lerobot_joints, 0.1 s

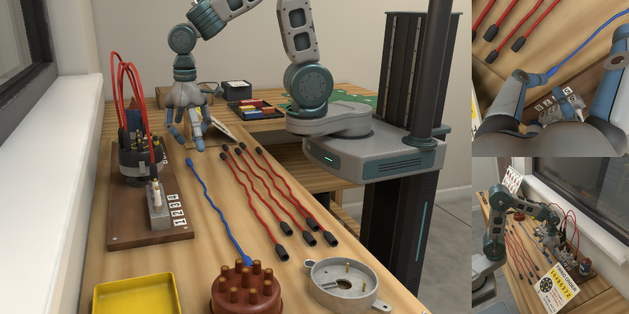R joints -14 30 6 120 3 53 -19, 522 -62 941, 0 -3 -100, 100 0 0, 18, tips 0 -19 157, 123 0 138, 0 18 157, -124 0 138. Torso joints 573. Base. Camera 755 963 1283, -32 -88 -36, -94 34 -2
{"j1.pos": -13.7, "j2.pos": 30.4, "j3.pos": 5.9, "j4.pos": 120.1, "j5.pos": 2.6, "j6.pos": 53.5, "j7.pos": -19.0, "grip.pos": 11, "thumb_x.pos": 0.0, "thumb_y.pos": -18.7, "thumb_z.pos": 157.4, "index_x.pos": 123.5, "index_y.pos": 0.0, "index_z.pos": 138.0, "middle_x.pos": 0.0, "middle_y.pos": 18.3, "middle_z.pos": 157.4, "ring_x.pos": -124.2, "ring_y.pos": 0.0, "ring_z.pos": 138.0, "t1.pos": 572.8, "forward.pos": 0.0, "left.pos": 0.0, "turn_left.pos": 0.0}

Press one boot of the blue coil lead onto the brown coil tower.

{"j1.pos": -13.9, "j2.pos": 30.3, "j3.pos": 6.3, "j4.pos": 120.4, "j5.pos": 2.7, "j6.pos": 52.8, "j7.pos": -18.8, "grip.pos": 11, "thumb_x.pos": 0.0, "thumb_y.pos": -18.5, "thumb_z.pos": 157.7, "index_x.pos": 124.1, "index_y.pos": 0.0, "index_z.pos": 137.5, "middle_x.pos": 0.0, "middle_y.pos": 18.4, "middle_z.pos": 157.8, "ring_x.pos": -124.4, "ring_y.pos": 0.0, "ring_z.pos": 138.4, "t1.pos": 572.8, "forward.pos": 0.0, "left.pos": 0.0, "turn_left.pos": 0.0}
